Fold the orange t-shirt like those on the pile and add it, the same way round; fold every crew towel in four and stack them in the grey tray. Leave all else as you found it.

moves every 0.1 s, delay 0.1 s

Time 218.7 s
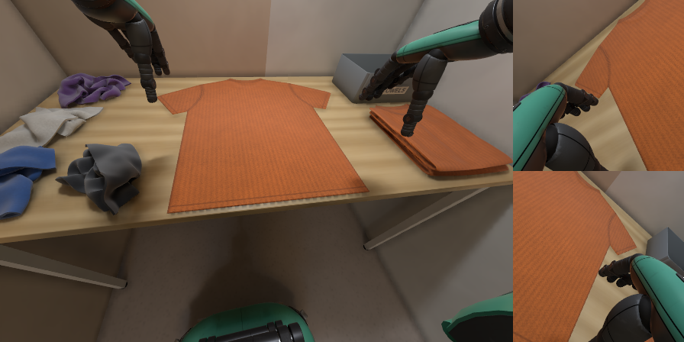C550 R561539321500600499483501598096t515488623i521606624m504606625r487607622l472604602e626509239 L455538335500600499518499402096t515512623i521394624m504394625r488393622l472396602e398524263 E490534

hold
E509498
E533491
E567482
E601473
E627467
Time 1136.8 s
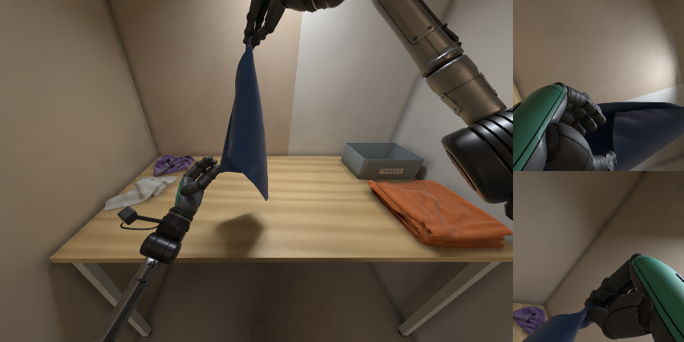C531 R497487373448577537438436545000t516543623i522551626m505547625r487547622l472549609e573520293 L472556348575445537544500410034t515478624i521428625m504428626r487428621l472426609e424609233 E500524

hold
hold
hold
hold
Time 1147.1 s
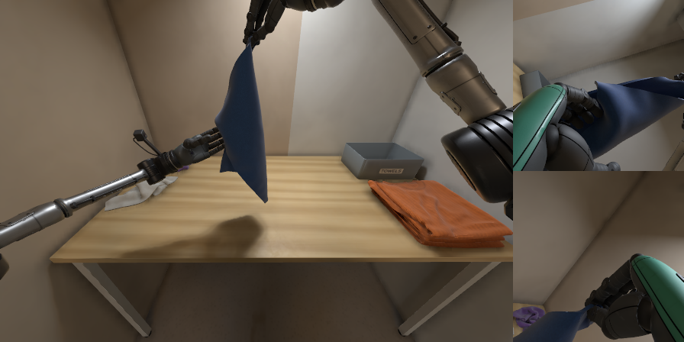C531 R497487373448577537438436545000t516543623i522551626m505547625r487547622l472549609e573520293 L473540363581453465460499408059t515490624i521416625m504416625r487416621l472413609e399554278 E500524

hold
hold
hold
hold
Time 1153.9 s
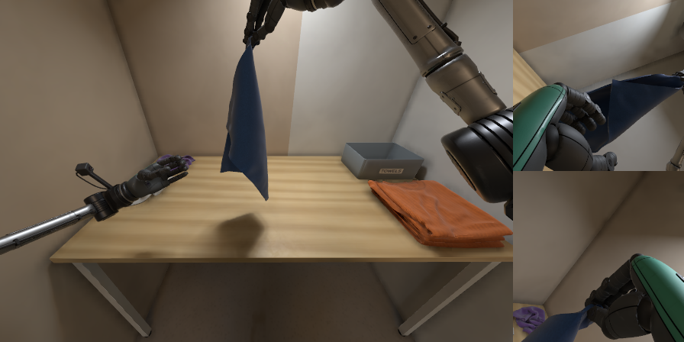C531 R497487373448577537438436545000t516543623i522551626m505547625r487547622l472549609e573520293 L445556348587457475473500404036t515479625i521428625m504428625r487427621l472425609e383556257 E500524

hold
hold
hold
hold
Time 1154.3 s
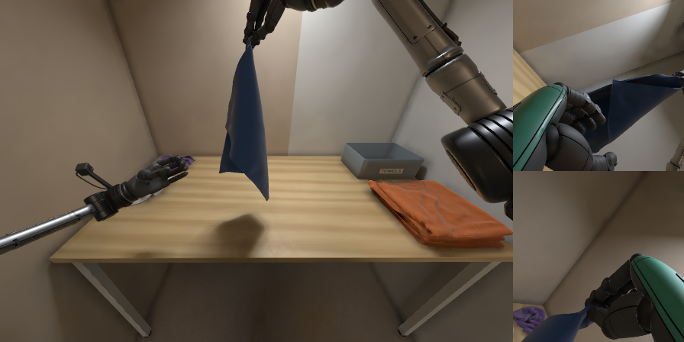C531 R497487373448577537438436545000t516543623i522551626m505547625r487547622l472549609e573520293 L445556348587457475473500404036t515479625i521428625m504428625r487427621l472425609e383556257 E500524

hold
hold
hold
hold
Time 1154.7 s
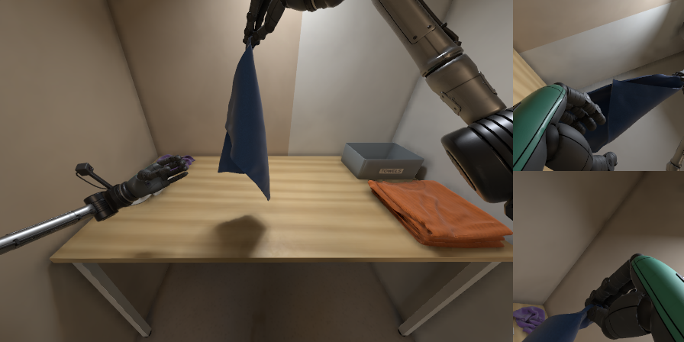C531 R497487373448577537438436545000t516543623i522551626m505547625r487547622l472549609e573520293 L445556348587457475473500404036t515479625i521428625m504428625r487427621l472425609e383556257 E500524

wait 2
L501499500500500501500
R500500499
R501500498500499500500 L501497501501500501500
R501500497500498500500 L502497502501501501500
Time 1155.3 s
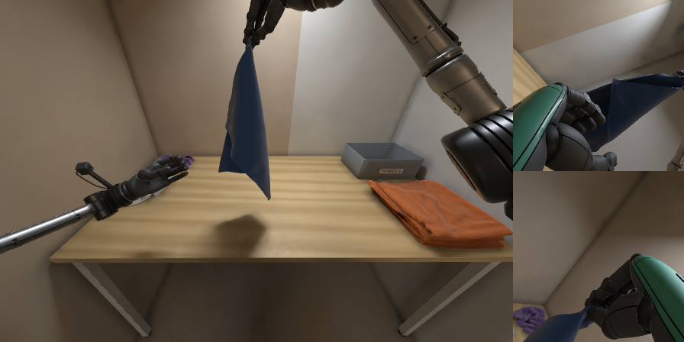C531 R497487373448577537438436545000t516543623i522551626m505547625r487547622l472549609e573520293 L446556348587458475473500404036t515479625i521428625m504428625r487427621l472425609e383556257 E500524

R501499496500496500500 L503495503501501502500
R501500496500496500500 L504494504501501503500
R501500496500495500500 L505493505501501503500
R502500495500495500500 L506493506501502503500
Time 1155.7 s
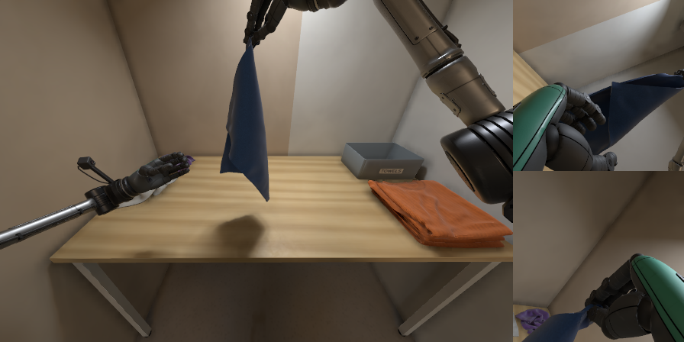C531 R497487371446577535436436542000t516543623i522551626m505547625r487547622l472549609e573521293 L447554350588461473471501404036t515479625i521428625m504428625r487427621l472425609e384555259 E500524

R502500494500494500500 L506492506501502503500
R502500494500494500500 L506491506501502504500
R502500494500494500500 L506490507502502504500
R502500493500494500500 L506491507502503504500
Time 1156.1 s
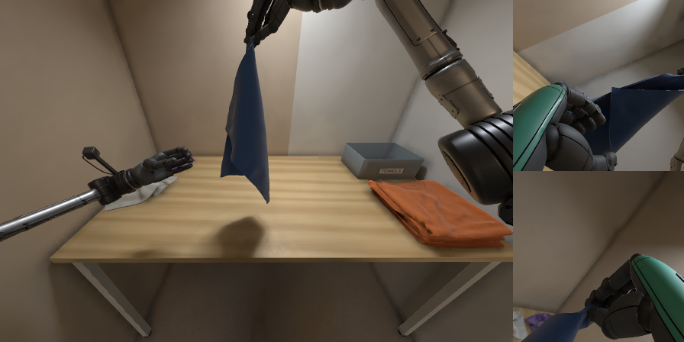C531 R498487369443576530433436536000t516543623i522551626m505547625r487547622l472549609e573521293 L449551352589466470468500405036t515479625i521428625m504428625r487427621l472425609e385554262 E500524

R502500493500493500500 L507491506502503504500
R502500494500493500500 L506491506501502504500
R502500494500494500500e501498499 L506491507501502504500e505489509
R501500493500494500500 L506491507502502504500
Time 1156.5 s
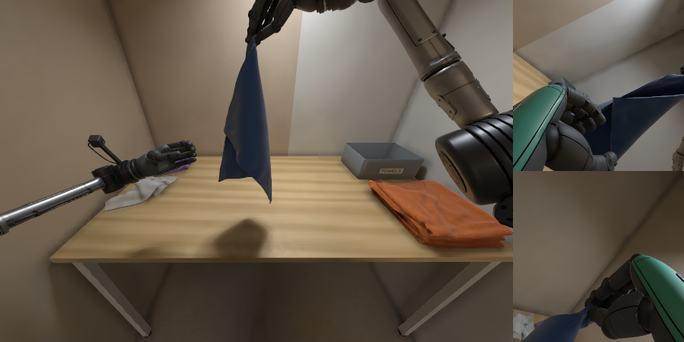C531 R499487366441576525430436530000t515543623i522551626m505547625r487547622l472549609e572522293 L452548355590472466465501406036t515479625i521428625m504428625r487427621l472425609e388552266 E500524

R502499493500494500500 L507490507502502504500
R502500494500493500500 L507491506502502504500e507488511
R502501494500494500500 L507491507502503504500e508484510
R501500494500494500500 L506491507501503504500e509484512
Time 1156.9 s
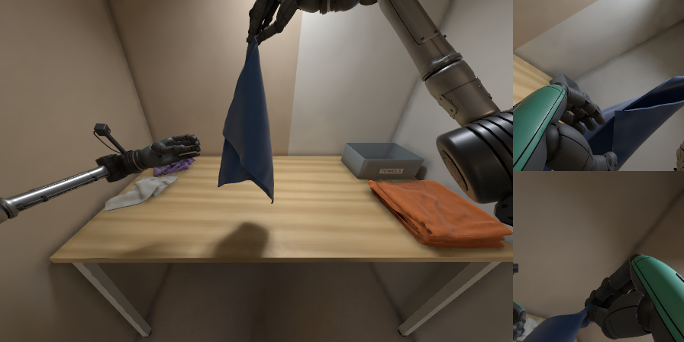C531 R499488364439576520427435524000t516543623i522551626m505547625r487547622l472549609e572521293 L455545358590478462462501408036t515479625i521428625m504428625r487427621l472425609e390548271 E500524

R502500494500494500500 L507492506501502504500e508487511
R502499493500493500500 L507490506502502504500e509486510
R502500493500493500500 L507491506502502504500e510486511
R501500494500494500500 L506490507502502504500e511486511
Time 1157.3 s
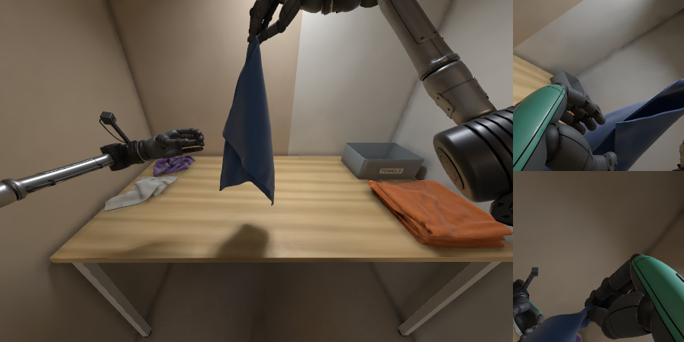C531 R500488361437576514426436517000t515543623i522551626m505547625r487547622l472549609e571521294 L457542361590484459458501409036t515479625i521428625m504428625r487427621l472425609e394542275 E500524

R501500494500494500500 L506491506501502504500e510488509
R501500494500494500500 L506491506501502504500e511488509
R501500495500495500500 L505492505501502503500e511490508
R501500496500496499500 L505494504501502503500e510492507
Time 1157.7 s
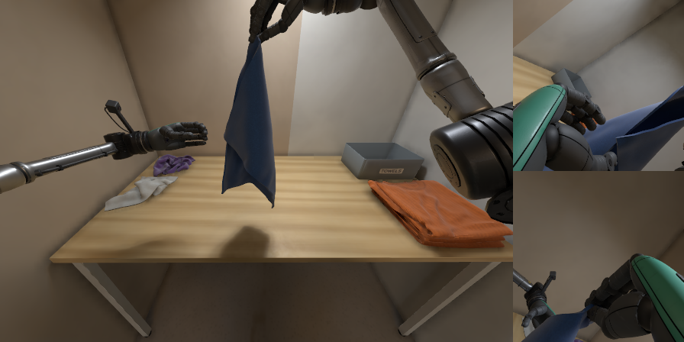C531 R500488359436576509425435511000t516543623i522551626m505547625r487547622l472549609e569520294 L460539363589489456456500410036t515479625i521428625m504428625r487427621l472425609e398537279 E500524

R501500496500497499500 L504495503501501502500e507493505
R501500497500497500500 L503496502501501502500
hold
R500499498 L501498501
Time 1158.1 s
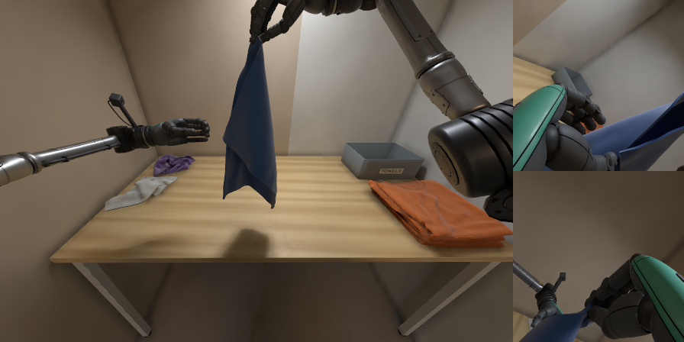C531 R501488357436577507424436508000t516543623i522551626m505547625r487547622l472549609e568519294 L461537364588493454454500411036t515479625i521428625m504428625r487427621l472425609e402534282 E500524

hold
hold
hold
hold
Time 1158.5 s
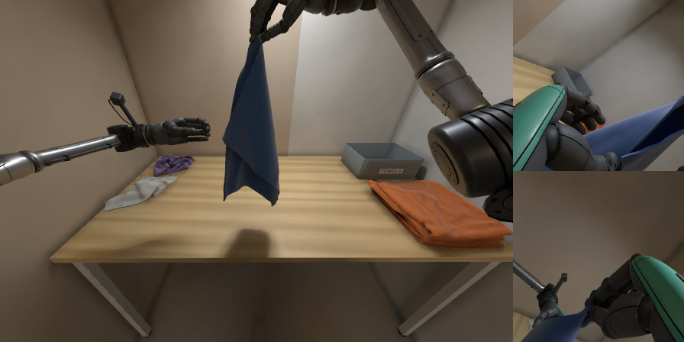C531 R501488357436577507424436508000t516543623i522551626m505547625r487547622l472549609e568519294 L461537365588493454454500411036t515479625i521428625m504428625r487427621l472425609e402534282 E500524

hold
hold
hold
hold
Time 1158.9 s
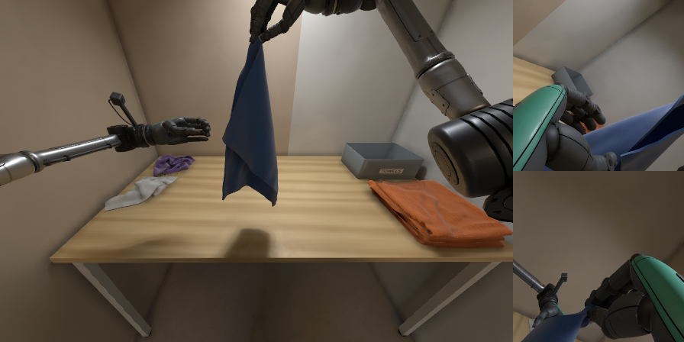C531 R501488357436577507424436508000t516543623i522551626m505547625r487547622l472549609e568519294 L461537365588493454454500411036t515479625i521428625m504428625r487427621l472425609e402534282 E500524

hold
hold
hold
hold
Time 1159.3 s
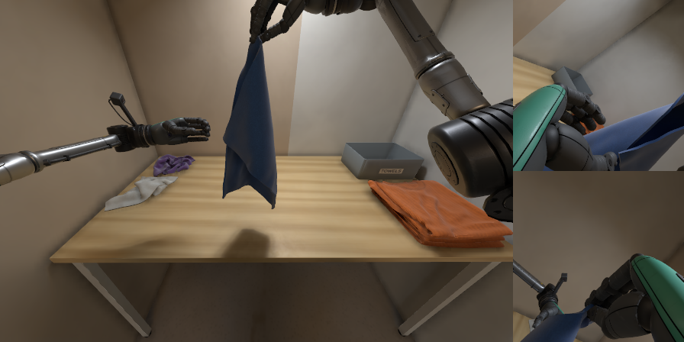C531 R501488357436577507424436508000t516543623i522551626m505547625r487547622l472549609e568519294 L461537365588493454454500411036t515479625i521428625m504428625r487427621l472425609e402534282 E500524

hold
hold
hold
hold
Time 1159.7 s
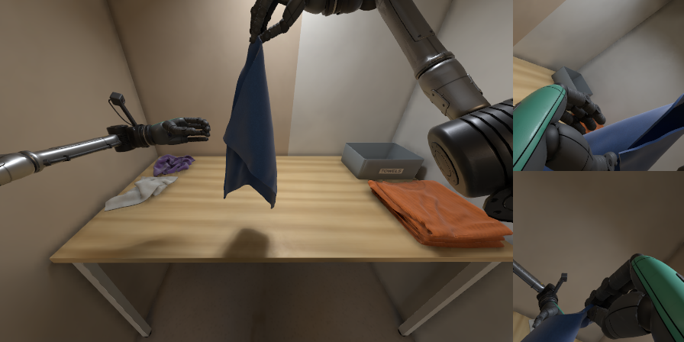C531 R501488357436577507424436508000t516543623i522551626m505547625r487547622l472549609e568519294 L461537365588493454454500411036t515479625i521428625m504428625r487427621l472425609e402534282 E500524

hold
hold
hold
hold
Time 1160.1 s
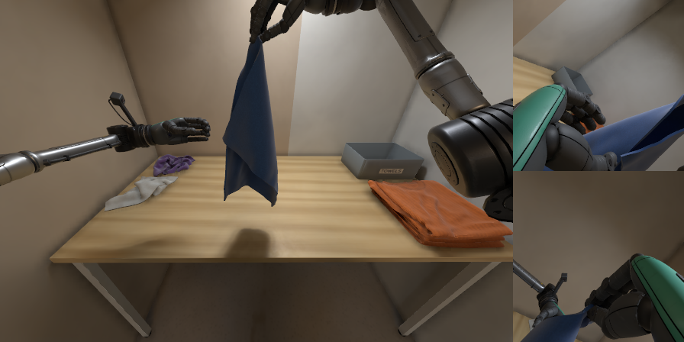C531 R501488357436577507424436508000t516543623i522551626m505547625r487547622l472549609e568519294 L461537365588493454454500411036t515479625i521428625m504428625r487427621l472425609e402534282 E500524

hold
hold
hold
hold
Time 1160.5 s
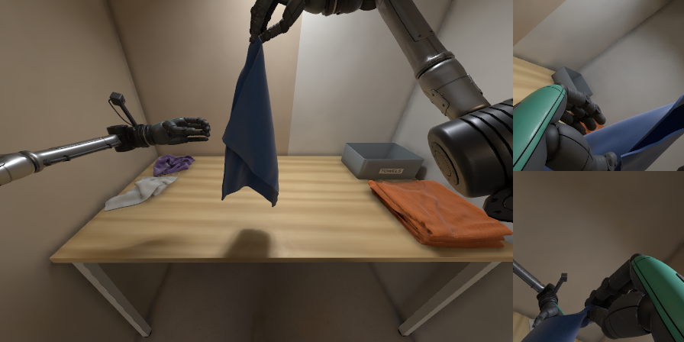C531 R501488357436577507424436508000t516543623i522551626m505547625r487547622l472549609e568519294 L461537365588493454454500411036t515479625i521428625m504428625r487427621l472425609e402534282 E500524

hold
hold
hold
hold
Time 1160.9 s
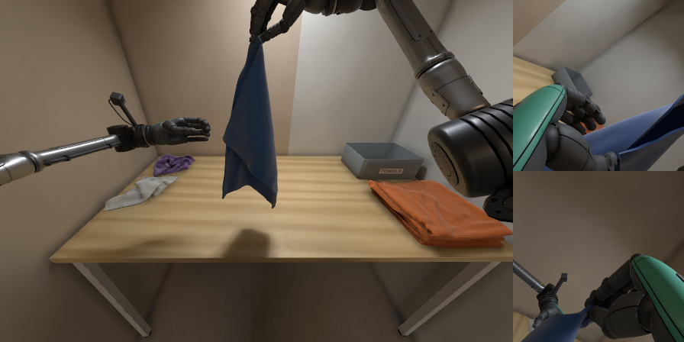C531 R501488357436577507424436508000t516543623i522551626m505547625r487547622l472549609e568519294 L461537365588493454454500411036t515479625i521428625m504428625r487427621l472425609e402534282 E500524

hold
hold
hold
hold
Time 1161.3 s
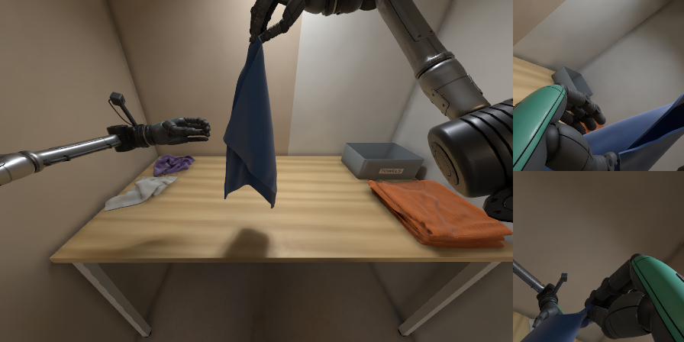C531 R501488357436577507424436508000t516543623i522551626m505547625r487547622l472549609e568519294 L461537365588493454454500411036t515479625i521428625m504428625r487427621l472425609e402534282 E500524

hold
hold
hold
hold
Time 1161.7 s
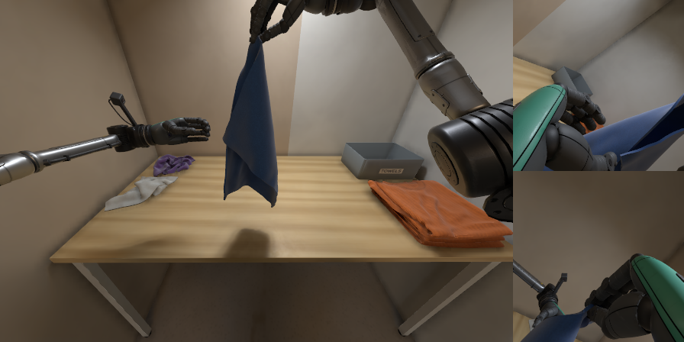C531 R501488357436577507424436508000t516543623i522551626m505547625r487547622l472549609e568519294 L461537365588493454454500411036t515479625i521428625m504428625r487427621l472425609e402534282 E500524

hold
hold
hold
hold
hold
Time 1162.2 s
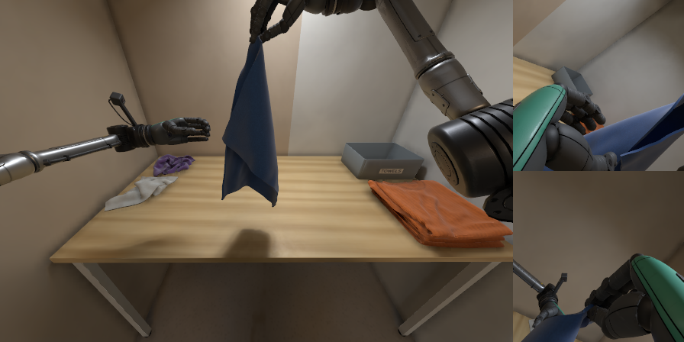C531 R501488357436577507424436508000t516543623i522551626m505547625r487547622l472549609e568519294 L461537365588493454454500411036t515479625i521428625m504428625r487427621l472425609e402534282 E500524

hold
hold
hold
hold
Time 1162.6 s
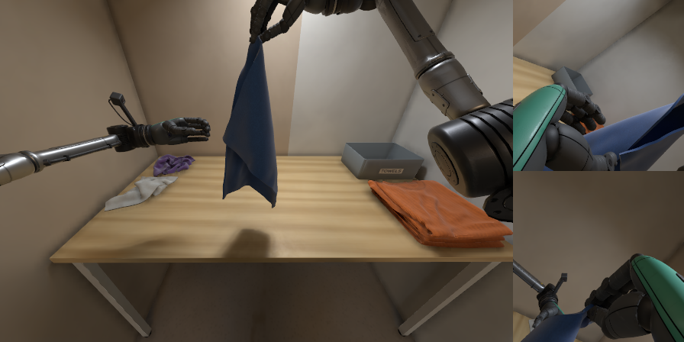C531 R501488357436577507424436508000t516543623i522551626m505547625r487547622l472549609e568519294 L461537365588493454454500411036t515479625i521428625m504428625r487427621l472425609e402534282 E500524

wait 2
L501501499t500495500i500504500m500504500r500504500l500504500
L502501498t500493499i500502500m500501500r500505500l500505500
L504502496500501499500t501481496i500508499m500504499
L507503494499501498500t500499500i501500500m500501500
L509505492499502498500t500492498i500505499m500504499
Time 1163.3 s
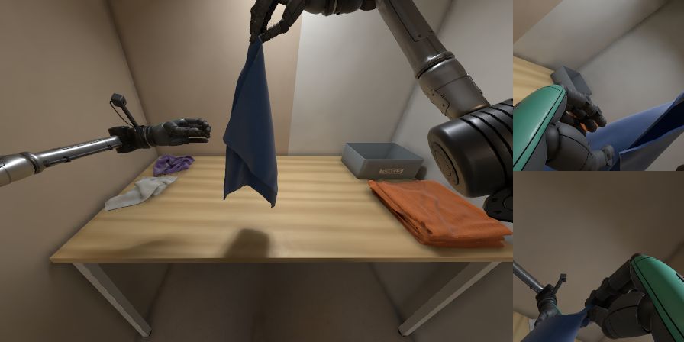C531 R501488357436577507424436508000t516543623i522551626m505547625r487547622l472549609e568519294 L462537364588492453453500412019t516467623i521433625m504431625r487432621l472429609e402534282 E500524

L511505491499502498500t499508502i500499501m500501501
L512505491498502497500
L513504491498501497500
L513503491498501497500
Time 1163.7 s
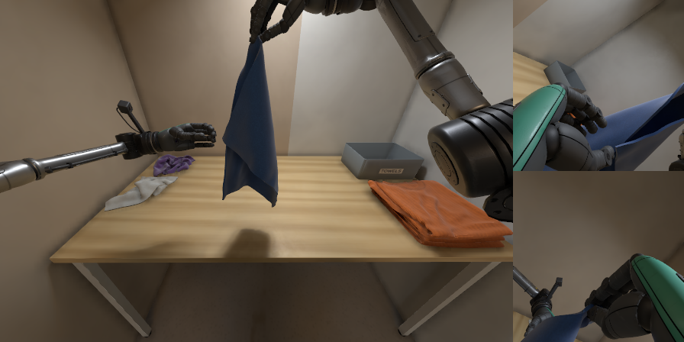C531 R501488357436577507424436508000t516543623i522551626m505547625r487547622l472549609e568519294 L467539360586487451451500413025t515472624i521433626m504432626r487432621l472430609e400535281 E500524

L513502491499502497500
L513501491499502498500
L513500491499501498500
L513499491
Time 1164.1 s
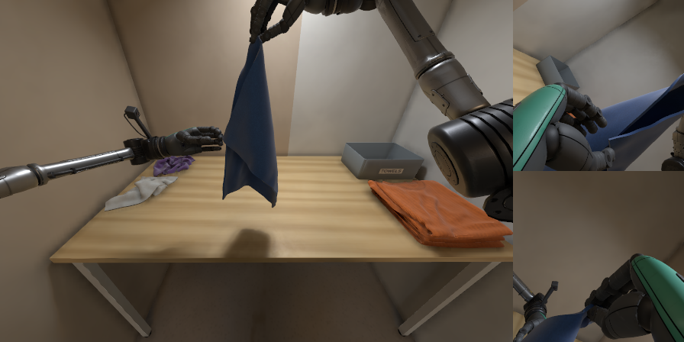C531 R501488357436577507424436508000t516543623i522551626m505547625r487547622l472549609e568519294 L472540357585484450449500414026t515474625i521432626m504432626r487432621l472430609e399536280 E500524

L513499491
L513497491e498495499
L512497492
L511497493
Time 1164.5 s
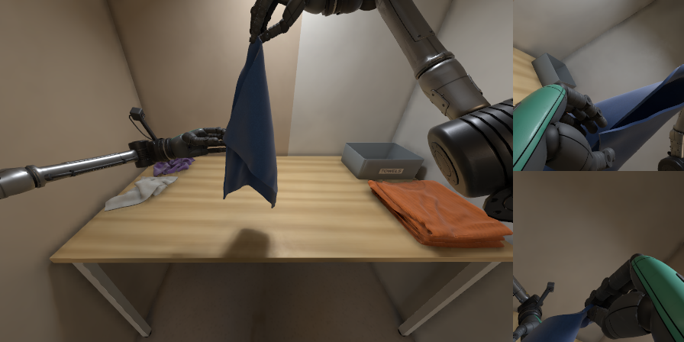C531 R501488357436577507424436508000t516543623i522551626m505547625r487547622l472549609e568519294 L478539353585482450449500414026t515474625i521433626m504432626r487432621l472430609e397535278 E500524

L509497495
L506497496
L503498498
L502499499
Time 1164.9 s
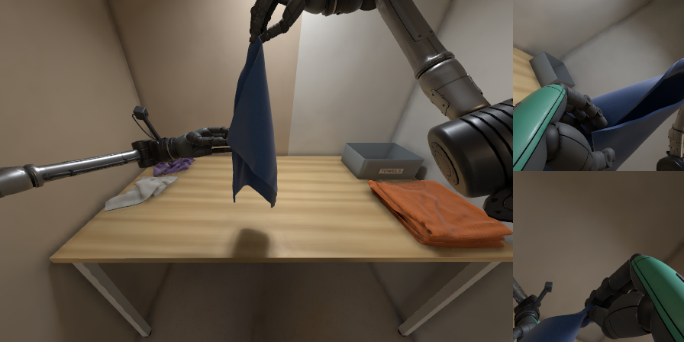C531 R501488357436577507424436508000t516543623i522551626m505547625r487547622l472549609e568519294 L481538351585483450449500414026t515474625i521432626m504432626r487432621l472430609e397534278 E500524

hold
hold
hold
hold
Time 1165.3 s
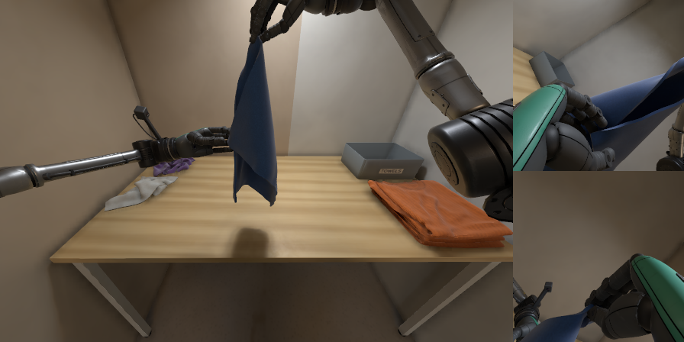C531 R501488357436577507424436508000t516543623i522551626m505547625r487547622l472549609e568519294 L481538351585483450449500414026t515474625i521433626m504432626r487432621l472430609e397534278 E500524

hold
hold
hold
hold
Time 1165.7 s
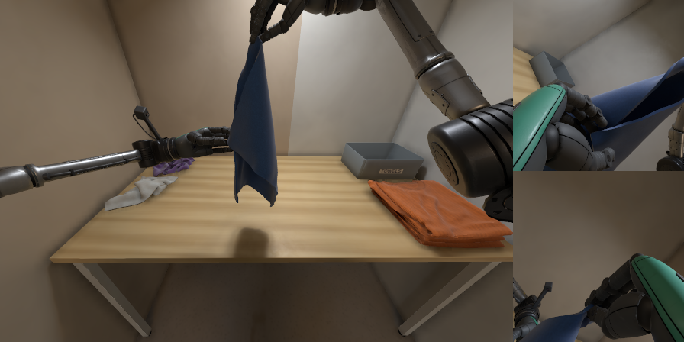C531 R501488357436577507424436508000t516543623i522551626m505547625r487547622l472549609e568519294 L481538351585483450449500414026t515474625i521433626m504432626r487432621l472430609e397534278 E500524

hold
hold
hold
hold
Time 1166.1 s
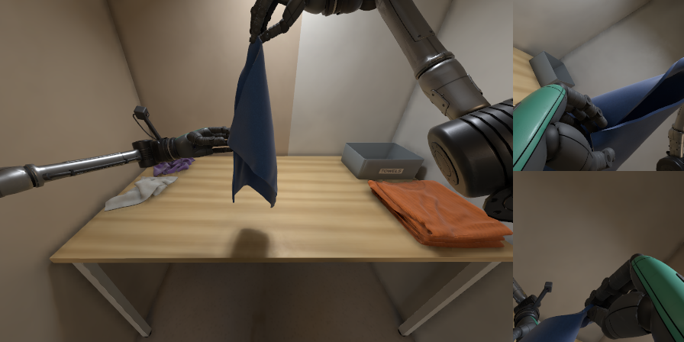C531 R501488357436577507424436508000t516543623i522551626m505547625r487547622l472549609e568519294 L481538351585483450449500414026t515474625i521433626m504432626r487432621l472430609e397534278 E500524

hold
hold
hold
hold
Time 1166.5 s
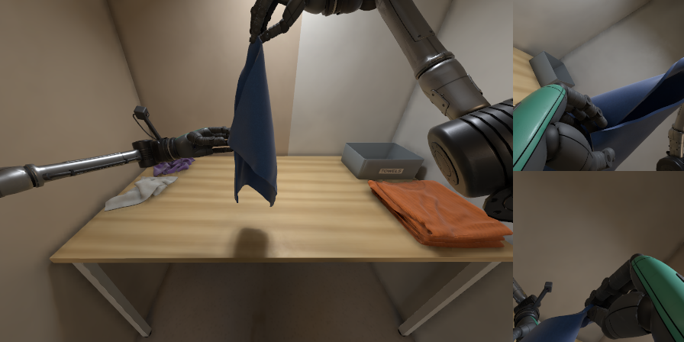C531 R501488357436577507424436508000t516543623i522551626m505547625r487547622l472549609e568519294 L481538351585483450449500414026t515474625i521432626m504432626r487432621l472430609e397534278 E500524

hold
hold
hold
hold
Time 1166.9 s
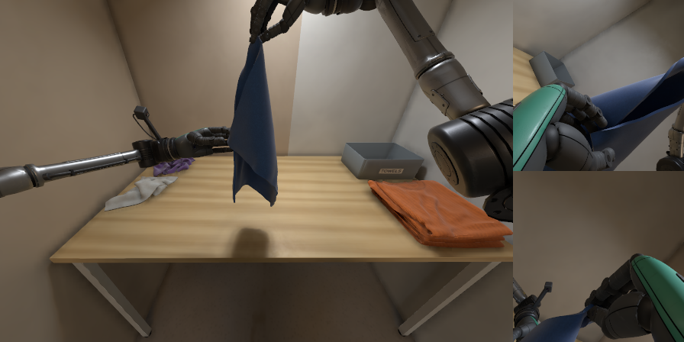C531 R501488357436577507424436508000t516543623i522551626m505547625r487547622l472549609e568519294 L481538351585483450449500414026t515474625i521432626m504432626r487432621l472430609e397534278 E500524

hold
hold
hold
hold
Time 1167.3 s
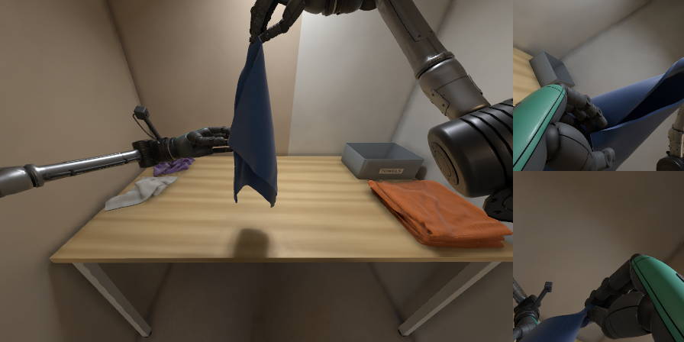C531 R501488357436577507424436508000t516543623i522551626m505547625r487547622l472549609e568519294 L481538351585483450449500414026t515474625i521432626m504432626r487432621l472430609e397534278 E500524

hold
hold
hold
hold
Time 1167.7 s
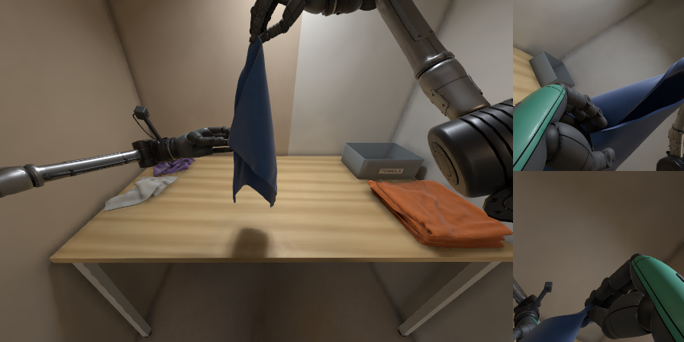C531 R501488357436577507424436508000t516543623i522551626m505547625r487547622l472549609e568519294 L481538351585483450449500414026t515474625i521432626m504432626r487432621l472430609e397534278 E500524

hold
hold
hold
hold
hold
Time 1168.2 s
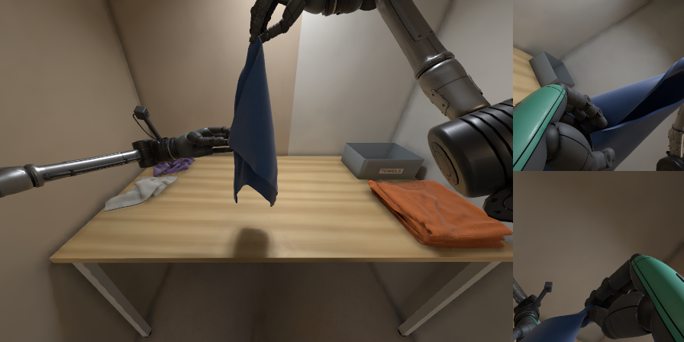C531 R501488357436577507424436508000t516543623i522551626m505547625r487547622l472549609e568519294 L481538351585483450449500414026t515474625i521432626m504432626r487432621l472430609e397534278 E500524

hold
hold
hold
hold
hold
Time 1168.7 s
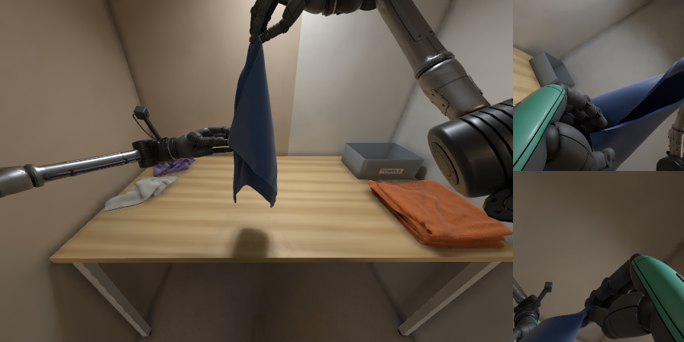C531 R501488357436577507424436508000t516543623i522551626m505547625r487547622l472549609e568519294 L481538351585483450449500414026t515474625i521433626m504432626r487432621l472430609e397534278 E500524

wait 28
L502500498
L504501498
L505502497
L505503497
L505503497
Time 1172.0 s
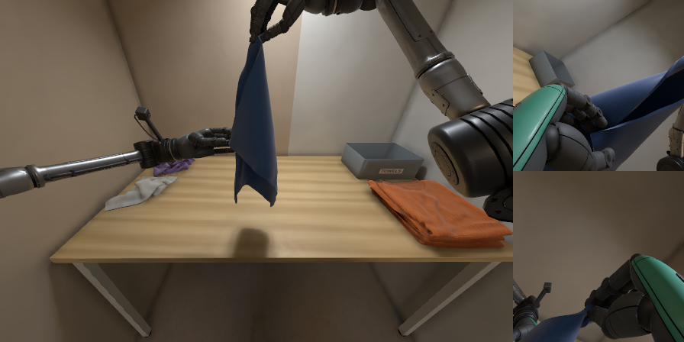C531 R501488357436577507424436508000t516543623i522551626m505547625r487547622l472549609e568519294 L482539351585483450449500414026t515474625i521432626m504432626r487432621l472430609e397535278 E500524

L505502498
hold
L502500499
hold
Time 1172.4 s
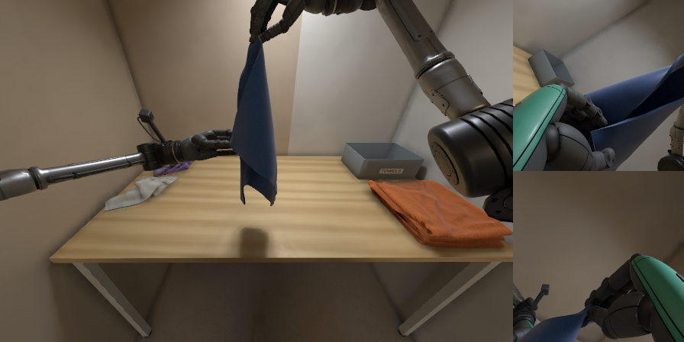C531 R501488357436577507424436508000t516543623i522551626m505547625r487547622l472549609e568519294 L485540350585483450449500414026t515474625i521432626m504432626r487432621l472430609e397535278 E500524

hold
L499500500
hold
hold
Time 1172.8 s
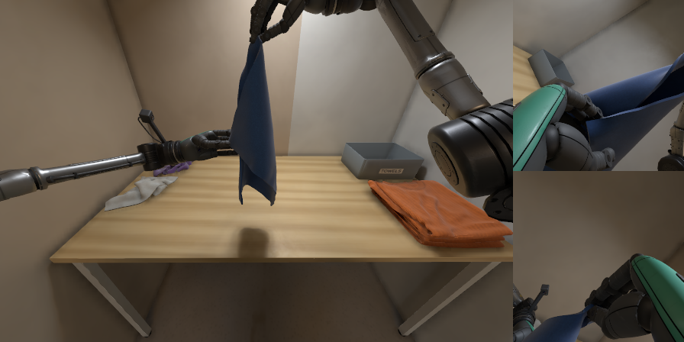C531 R501488357436577507424436508000t516543623i522551626m505547625r487547622l472549609e568519294 L485540350585483450449500414026t515474625i521432626m504432626r487432621l472430609e397535278 E500524

hold
hold
hold
hold
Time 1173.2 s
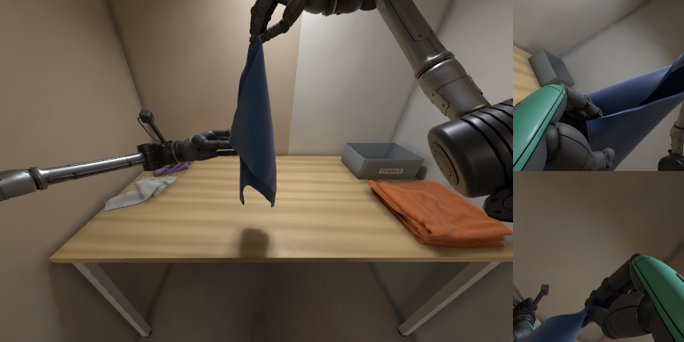C531 R501488357436577507424436508000t516543623i522551626m505547625r487547622l472549609e568519294 L485540350585483450449500414026t515474625i521433626m504432626r487432621l472430609e397535278 E500524

hold
hold
hold
hold
